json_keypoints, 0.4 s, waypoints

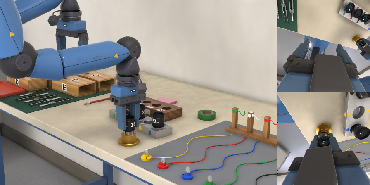R 483 -336 58, 0 0 -100, 97 -23 0, 37. L 511 -68 218, 0 0 -100, 0 -100 0, 94. Camera -476 -1202 533, 73 63 -28, 65 -76 0
{"right": {"points": [483.7, -336.2, 178.3, 455.7, -330.0, 58.3, 511.2, -342.9, 58.3]}, "left": {"points": [510.6, -67.9, 337.9, 510.5, -124.9, 217.8, 510.5, -10.9, 217.9]}}

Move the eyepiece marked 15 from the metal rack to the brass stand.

{"right": {"points": [483.6, -336.2, 169.9, 473.7, -334.1, 49.9, 493.1, -338.7, 49.9]}, "left": {"points": [510.4, -67.9, 338.0, 510.4, -124.8, 218.0, 510.3, -10.8, 218.0]}}
